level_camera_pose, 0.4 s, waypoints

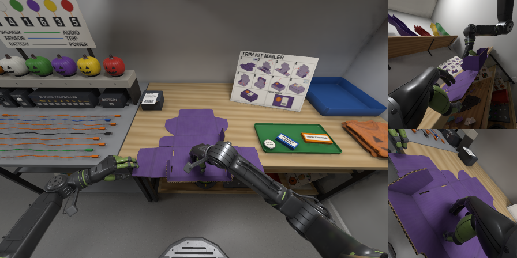R 18 558 328, -2 100 -2, -45 1 89, 48, tips 15 15 124, 24 78 125, 6 78 124, -10 40 66, -22 39 60. L -254 549 296, 65 67 35, -59 74 -32, 50, tips 15 -14 124, 24 -79 126, 6 -79 125, -10 -40 66, -21 -39 59. Base. Head 0 46. Camera 574, 0 72 70, 100 0 0
R505639332498600498455501589048t500500500i500500500m500500500r500500500l500500500 L437637324565567535441574468050t500500500i500500500m500500500r500500500l500500500 B500500500 E500500

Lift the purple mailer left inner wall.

R505643331500600495455505589054i501504501m501507503 L447633326563571532437570467050t501500500
